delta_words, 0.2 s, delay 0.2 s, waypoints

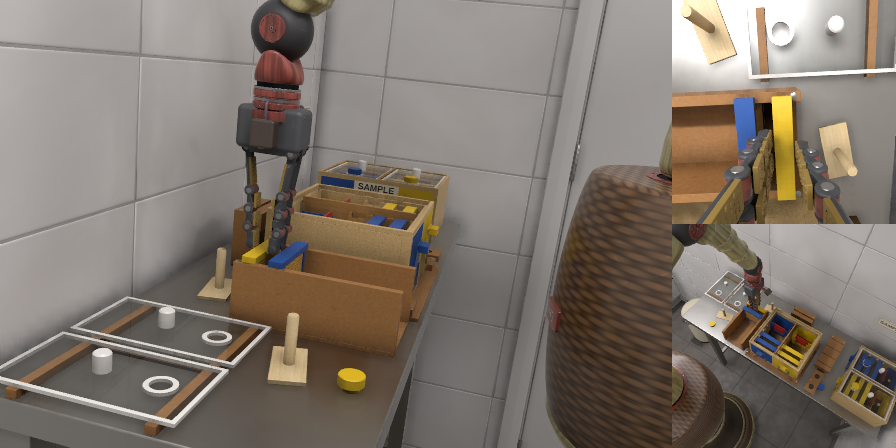R -74 240 881, 0 100 0, -96 0 26, 23. Base. Camera 349, 3 24 97, 99 -11 0

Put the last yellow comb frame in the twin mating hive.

R left 1 down 9 away 1 tipaway 0 B501500500
